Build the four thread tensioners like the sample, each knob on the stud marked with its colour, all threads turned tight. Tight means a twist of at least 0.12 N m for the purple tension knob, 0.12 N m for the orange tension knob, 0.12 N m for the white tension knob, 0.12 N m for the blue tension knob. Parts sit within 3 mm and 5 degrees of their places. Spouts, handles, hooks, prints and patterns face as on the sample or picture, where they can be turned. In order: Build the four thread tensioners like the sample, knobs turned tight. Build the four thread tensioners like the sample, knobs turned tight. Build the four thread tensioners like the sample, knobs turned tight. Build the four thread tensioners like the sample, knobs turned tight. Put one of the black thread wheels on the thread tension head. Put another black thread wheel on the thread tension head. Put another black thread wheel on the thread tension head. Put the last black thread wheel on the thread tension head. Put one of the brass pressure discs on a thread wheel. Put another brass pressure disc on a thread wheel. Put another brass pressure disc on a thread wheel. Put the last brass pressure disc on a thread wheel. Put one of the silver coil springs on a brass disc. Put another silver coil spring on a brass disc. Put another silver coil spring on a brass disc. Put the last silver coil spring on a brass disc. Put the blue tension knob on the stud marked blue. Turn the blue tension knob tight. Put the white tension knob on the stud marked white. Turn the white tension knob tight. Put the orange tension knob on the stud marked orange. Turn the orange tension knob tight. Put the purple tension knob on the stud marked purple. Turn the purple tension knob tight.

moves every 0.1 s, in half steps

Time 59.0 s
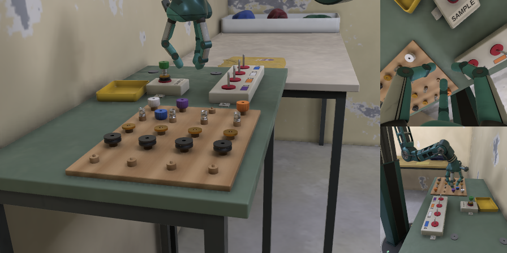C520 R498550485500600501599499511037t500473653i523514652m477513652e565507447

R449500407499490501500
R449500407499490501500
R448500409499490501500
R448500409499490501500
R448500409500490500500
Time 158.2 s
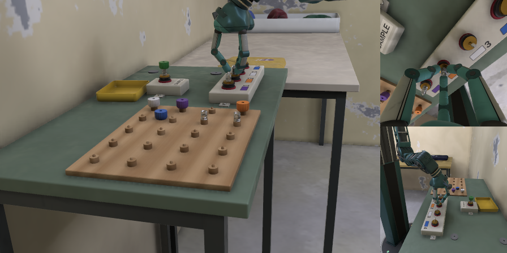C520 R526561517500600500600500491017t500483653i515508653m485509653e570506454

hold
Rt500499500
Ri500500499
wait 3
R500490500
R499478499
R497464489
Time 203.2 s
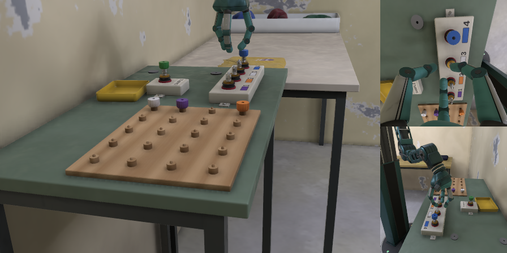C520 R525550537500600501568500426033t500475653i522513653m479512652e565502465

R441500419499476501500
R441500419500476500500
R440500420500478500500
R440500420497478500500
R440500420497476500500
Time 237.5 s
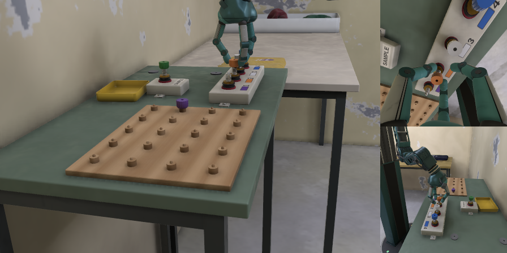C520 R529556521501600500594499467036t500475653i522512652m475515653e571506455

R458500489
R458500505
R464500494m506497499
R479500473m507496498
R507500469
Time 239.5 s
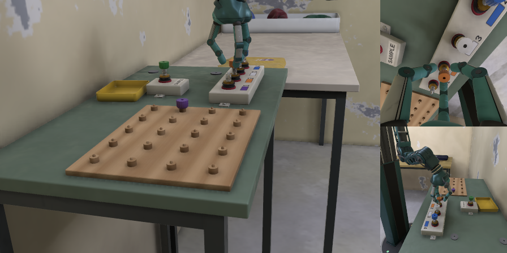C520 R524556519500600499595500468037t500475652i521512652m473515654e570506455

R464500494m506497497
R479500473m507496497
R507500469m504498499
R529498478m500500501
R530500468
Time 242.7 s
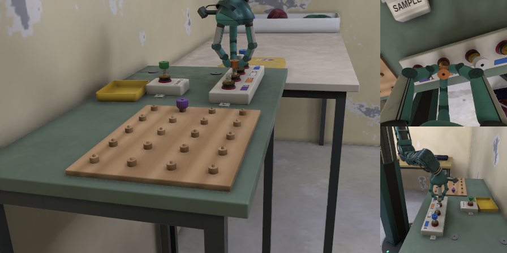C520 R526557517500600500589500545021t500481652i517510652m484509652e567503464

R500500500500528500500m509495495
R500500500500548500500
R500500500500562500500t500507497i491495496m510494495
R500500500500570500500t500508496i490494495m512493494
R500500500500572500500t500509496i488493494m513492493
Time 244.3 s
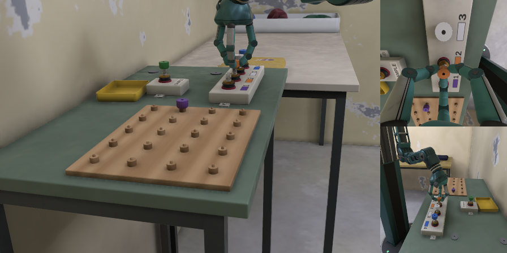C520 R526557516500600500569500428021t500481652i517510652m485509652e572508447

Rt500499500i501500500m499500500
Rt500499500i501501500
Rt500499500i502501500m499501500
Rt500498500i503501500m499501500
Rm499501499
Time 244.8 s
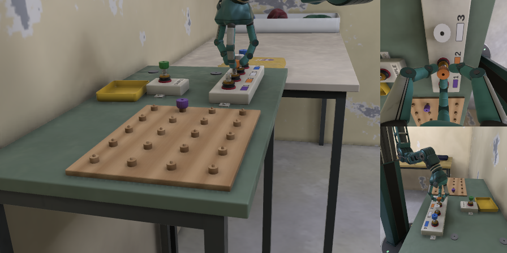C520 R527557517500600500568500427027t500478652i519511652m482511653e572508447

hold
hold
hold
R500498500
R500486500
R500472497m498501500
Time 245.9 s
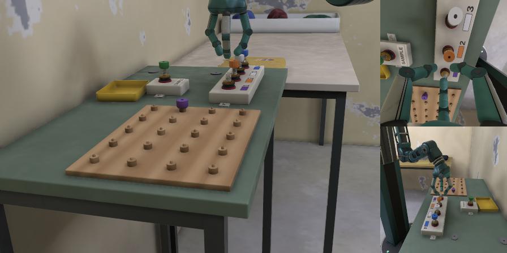C520 R522549511500600500576500436031t500476652i521512652m480512652e571508446

R446500420500474500500m499501500
R441500416499472501500m499500501
R443498417499472501500
R443500417499472501500
R444504419500474500500
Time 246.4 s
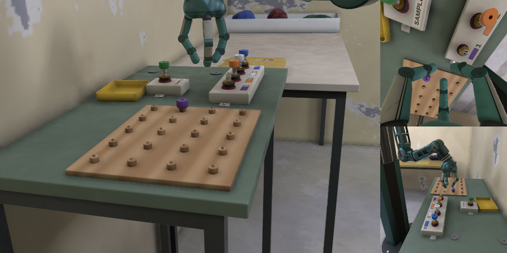C520 R506549487500600500591500459033t500475652i521512652m478513653e571509440

R449512426499474501500
R453524433499472501500
R462542446499472501500
R471552460499474501500
R482546475499478501500
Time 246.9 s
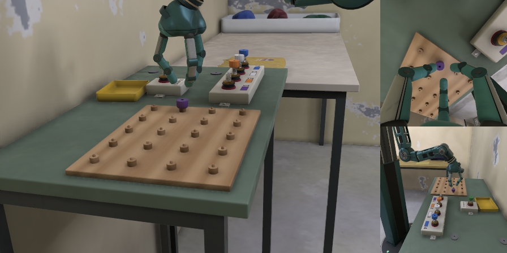C520 R494557471500600500599500483033t500475652i521512652m478513653e570509439

R491532486500480500500
R497518494500488500500
R499508499
hold
hold
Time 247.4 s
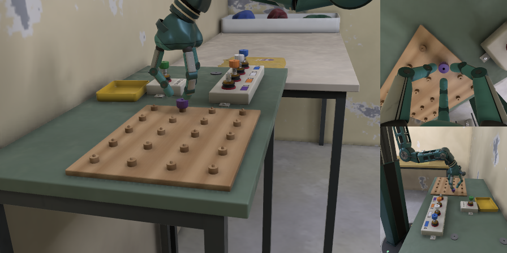C520 R493562469500600500600500492033t500475652i521512652m478513653e570509439

hold
R501516499
R503528500
R503528500
R500518500
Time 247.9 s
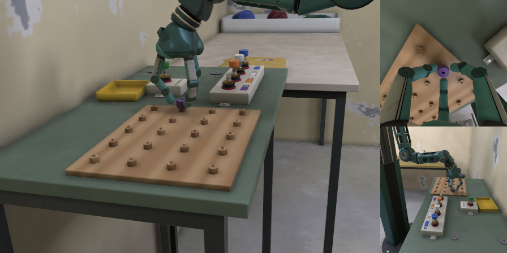C520 R493567469500600500600500492033t500475652i521512652m478513653e570509439

R500510500
hold
hold
Rt500502501i498499501m503498500
Rt500504501i496498501m505497500
Rt500505500i496498500
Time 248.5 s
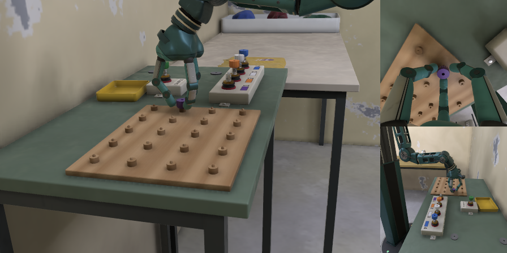C520 R493568469500600500600500492027t500478653i519511653m481511653e570509438

Rt500502499m502499499
Rt500506498i493496497m507496497
Rt500506497i492495496m508495496
Rt500506498i493496497m507496497
hold
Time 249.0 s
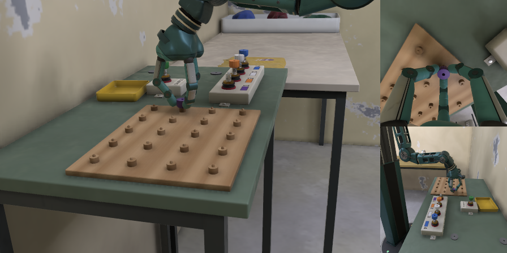C520 R493568469500600500600500492022t500481652i517510652m483510652e570509438

hold
R500490500
R501476501500498500500
R509454511500490500500
R519440520500480500500
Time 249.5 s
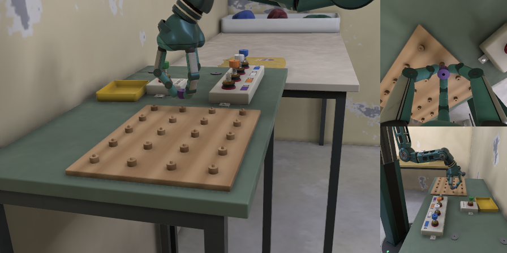C520 R495561471500600500600500497022t500481652i517510652m483510652e570509439

R536442538500472500500
R550458555499468499500
R564478570499464499500
R571494576500464500500
R568500574500466500500
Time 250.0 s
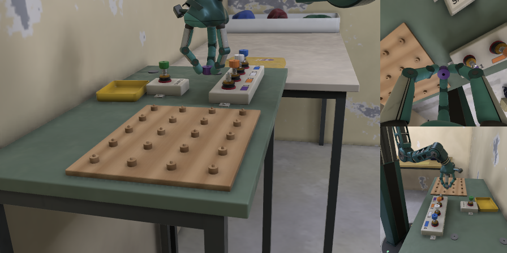C520 R510553487499600500596501527022t500481652i517510652m483510652e571508443

R562500565501466499500
R550500552501464499500
R537500540501464499500
R522500526500470497500
R512500516499476499500
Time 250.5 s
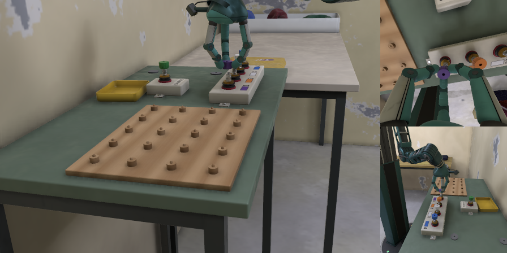C520 R521553498500600500584500554022t500481652i517510652m483510652e569507451

R505500507500486500500
R501500501
hold
hold
hold
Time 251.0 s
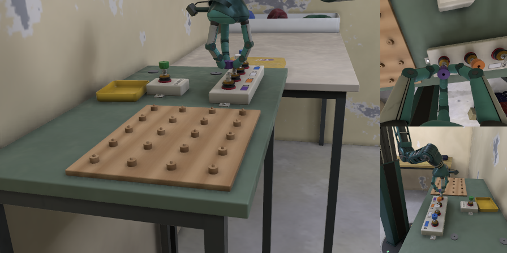C520 R521553498500600500582500558022t500481652i517510652m483510652e569507452

R500508500t500506497i492495496m508495496
R501514501t500508497i490494495m510494496
R500514500499502499500i489494495m510494495
R500508500500514500500
R500504500500552500500
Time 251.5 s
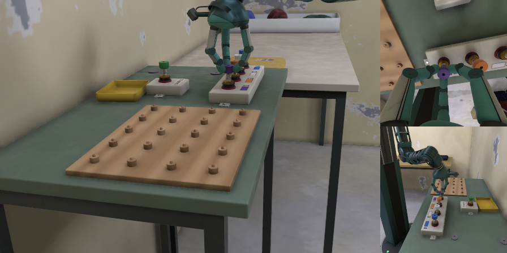C520 R521556498500600500586500551021t500481652i516509652m484509652e569507452

R500502500500590500500
R500500500501608499500
R500500500501612499500
R500502500501614501500
R500500500501604501500t500506497i492496496m508495496
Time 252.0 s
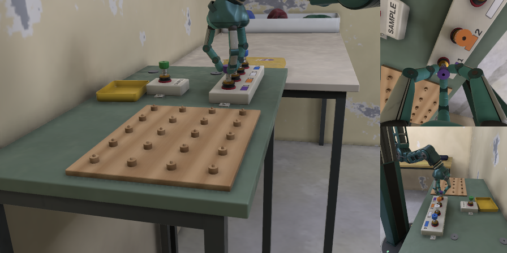C520 R521556498500600500590500456021t500481652i516509652m484509652e575509440

R499500499501562501500t500502499i497499499m503498499
R499500499500512500500t500499500i501500500m499500500
R500500500500454500500t500499500m499501500
R500502500500410500500t500498500i501501500m498501500
R500502500500390500500t500498500i502501500m498501500
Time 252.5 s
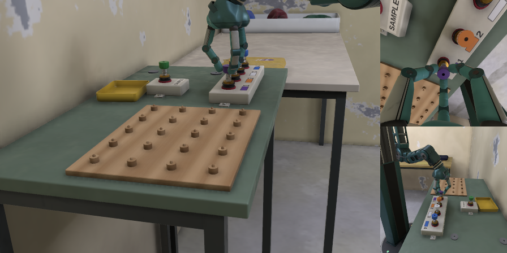C520 R521556498500600500598500480025t500479652i518510652m482510652e575509440

R499500501500386500500
R499500501500386500500
R499498501499396501500t500503500i498499500m502499500
R499498501499436501500t500503499i497498499m503498499
R500500503500486500500t500506498i492496497m507496497
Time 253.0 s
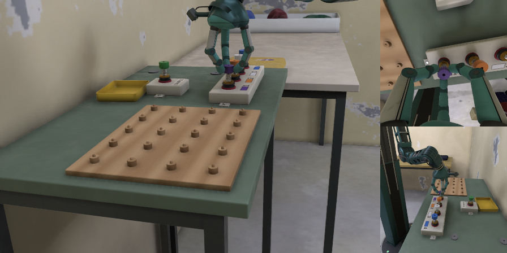C520 R521556498500600500583500556024t500480652i518510652m482510652e569507451

R500500500499536499500t500500501i499500500m501500500
R500500500499568499500t500503499i497498498m504498498
R501500499500582500500t500505498i494496497m507496497
R501500499501584501500t500506497m508495496
R500500500500584500500t500506497i492496496m509495496
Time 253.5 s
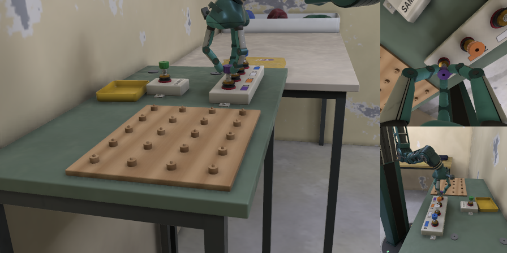C520 R521556498500600499600500496022t500481652i517510651m483510652e573509444

R500498500500578500500t500505498i494496497m507496497
R500498500503550500500t500501499i498499499m502499499
Rt500499500i501500500m499500500
R500498500500504500500t500498500i501501500m499501500
Rt500498500i502501500m498501500
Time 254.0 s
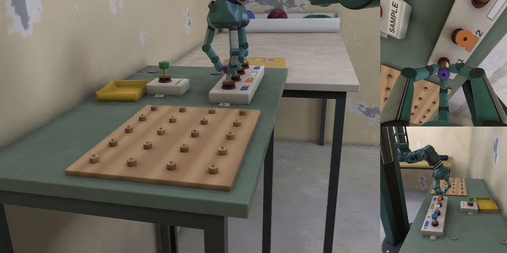C520 R521556498500600500594500466025t500479652i518510652m481511652e576509439

Rt500497500i502501500m498501500
Ri502501500m498501500
Rt500497500i502501500
R497500500i502501500m498501500
R478500507t500498501i502501501
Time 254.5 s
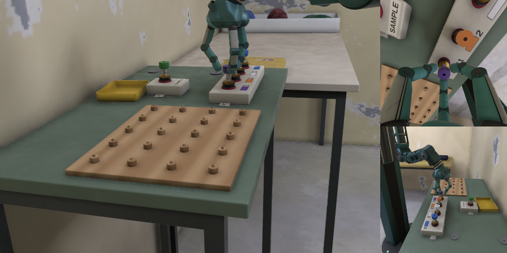C520 R521556498500600500594500466031t500476652i520512652m479512652e575509440

R461498510
R467500500
R484500485
R512500481
R530500482
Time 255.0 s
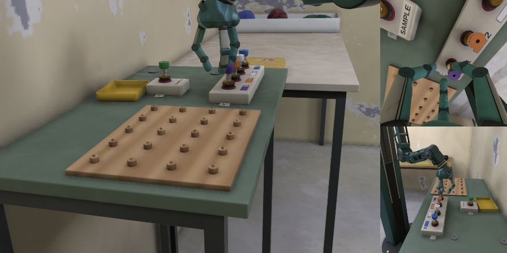C520 R516556498500600500594500467037t500475653i526515654m478513652e573509441

R530502470
R518502460i495497498
R526500472i493496498
R535500494i491495497
R522502520i496497499
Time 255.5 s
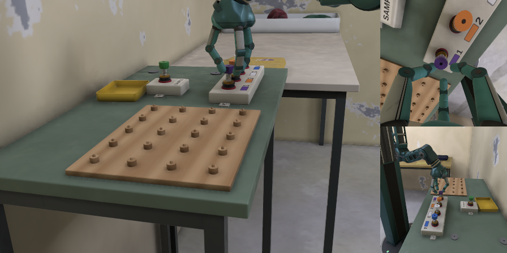C520 R524556493499600500594500467033t500474653i520512652m478513652e579509435

R503502535i501500500
R512500541501500499500t500502499
R528502534
R521502527t500506498
R502500518t500508497
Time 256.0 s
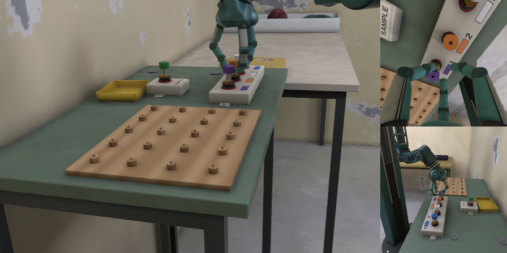C520 R526556501500600500594500467034t500474652i522513652m478513652e577509439

R492498509t500506498
Rt500500501
Rt500498501
hold
R500500503
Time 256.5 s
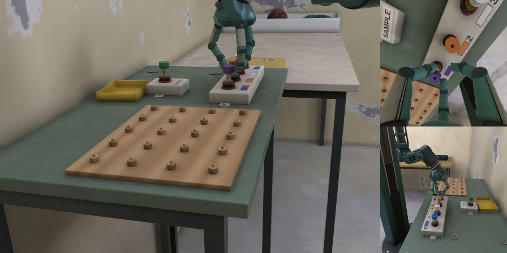C520 R525556502500600500594500467033t500475652i522513652m478513652e576509440

R495502509
R486502512
R477502498
R470500483
R460500490m503498500
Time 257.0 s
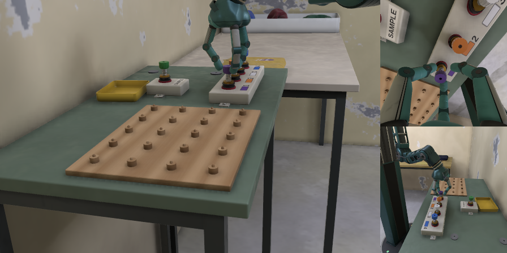C520 R521556501500600499594500467037t500475652i522513652m474515653e574509442

R458500505m505497499
R464500494m506496499
R479500473m508496498
R507500469m504498499
R530500479m499500500
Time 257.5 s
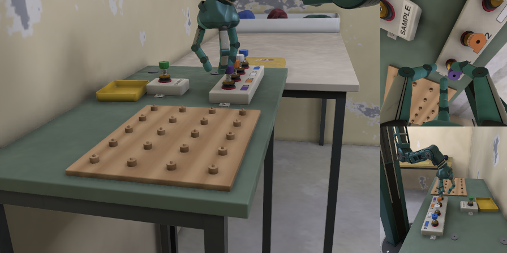C520 R516556498500600501594500467035t500475652i525515653m480512652e573509441

R530502468
R518500460i495497499
R524500474
R535502497i492495498
R522502520
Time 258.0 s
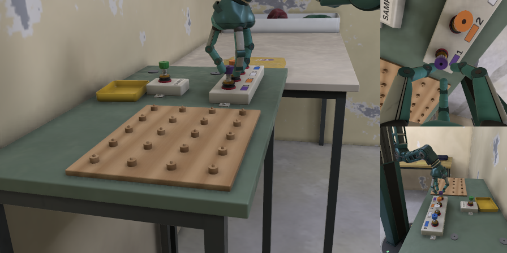C520 R524556493500600500594500467034t500474653i521512652m478513652e579509435

R503500535i499500500
R513500542i501501500
R527502536t500504499
R513502533t500506498
R486500530t500507498
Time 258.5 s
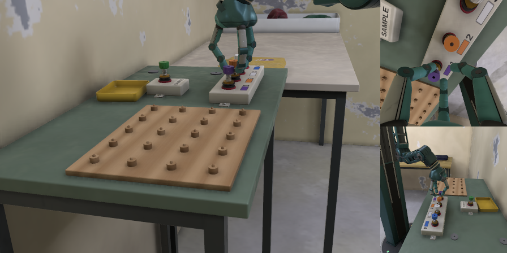C520 R525556502500600500594500467033t500475652i521512652m478513652e576509439

R471498508t500503499
R467500486t500500501
R459500492
R456500506t500499500m505497499
R464500494t500499500
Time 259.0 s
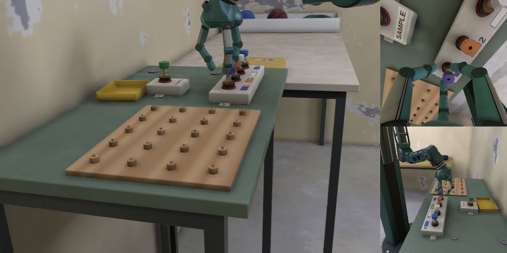C520 R516556501500600500594500467036t500475652i521512652m474515654e573509443

R482500472m507496498
R507500469m503498499
R529498478m500500499
R530500468m499501500
R517502458
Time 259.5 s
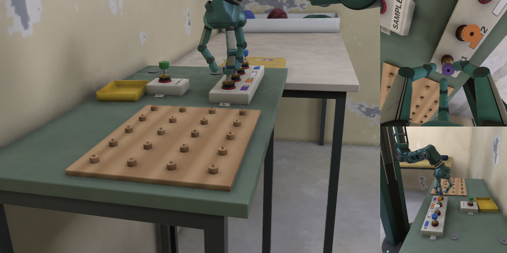C520 R519556495500600500594500467038t500475653i528516654m479512652e576509438

R513502471i493496499
R515500489i492495498
R513502501i492495498
R506500503i498499499
Ri501501500
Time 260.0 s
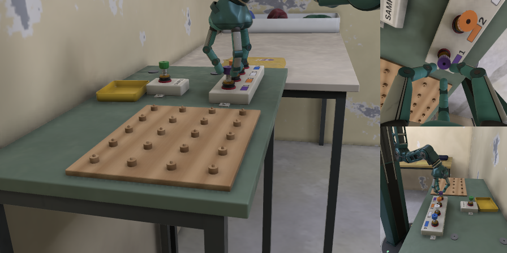C520 R522556492500600500594500467032t500475653i520511652m478512652e579509435

hold
R500500503
R495502523i501501500
R490506540500492500500
R493506531500454500500
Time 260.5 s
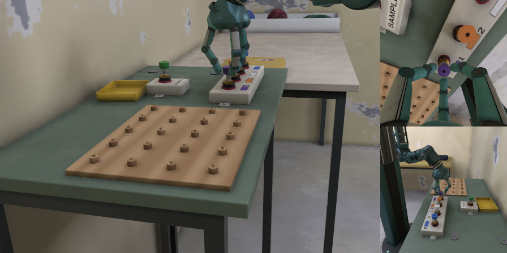C520 R521557497500600500596500472033t500475653i522513652m478513652e576509438

R499502513500414500500
R500498503500392500500
R500498500500394500500
R497498500499434501500
R499500501499476501500
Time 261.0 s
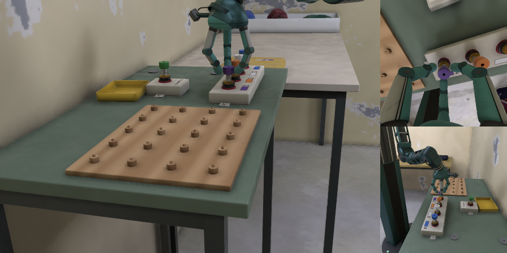C520 R521557498500600500589500546034t500475653i522513652m478513652e570507450

R500500500500496500500
R501500499t500503500i498499500m502499500
Rt500505500i496498500m503498500
Rt500505500m504498500
Rt500505500i496498500m504498500
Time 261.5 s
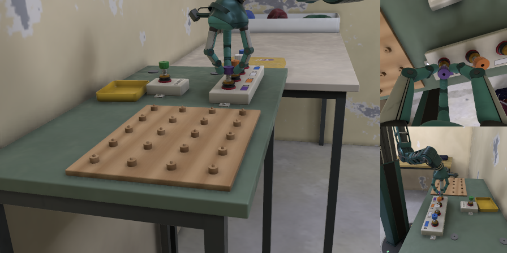C520 R521557498500600500588500547026t500480653i519511652m481511652e570507450

Rt500504500i496498500m504498500
Rt500501500i498499500m501499500
Rt500504498i495497498m505497498
Rt500508496i490494495m510494495
R500500500500502500500t500511495i487492493m513492493
R500500500500514500500
R500500500500530500500
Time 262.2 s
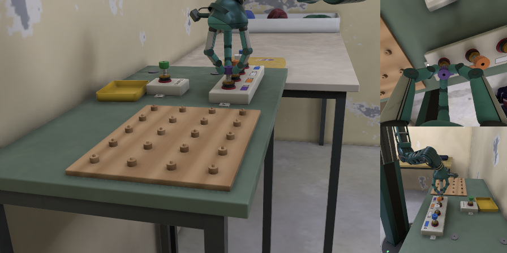C520 R521557498500600500592500540021t500482652i516510652m483510652e570507449

R501500501500552500500
R501500501500568500500
R500500500500576500500
R500500500501578499500
R501500499500578500500
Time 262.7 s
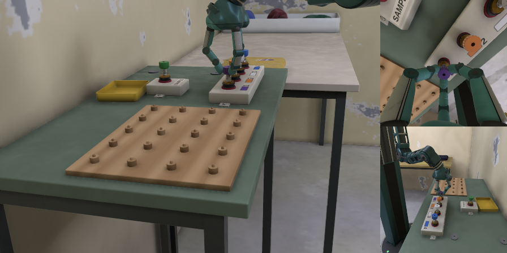C520 R521557498500600500598499479021t500482652i516509652m484510652e574509442

R501500499500576500500
R500500500500566500500
R501500499500552500500
R501500499501530501500
hold
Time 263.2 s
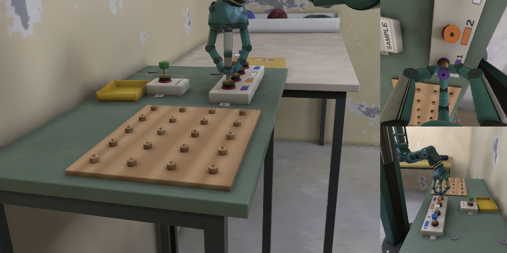C520 R521557498499600500580501441020t500482652i516509652m483510652e577509437

R499500499500506500500
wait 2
Rt500508497i492495496m509494496
Rt500503499i497498499m503498499
Rt500499500i501500500m499500500
Ri501501500m499501500
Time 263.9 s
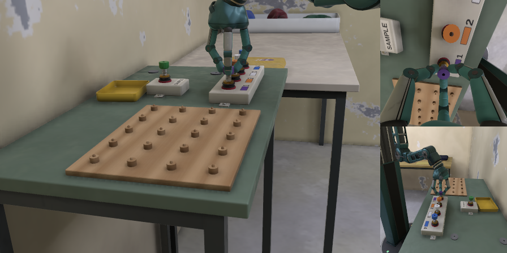C520 R521557498499600500580501440022t500480653i517510652m483510652e577509437

Rt500498500i501501500m498501500
Rt500498500i502501500m498501500
Rt500496500i503502500m497502500
hold
Rt500497500m499501500
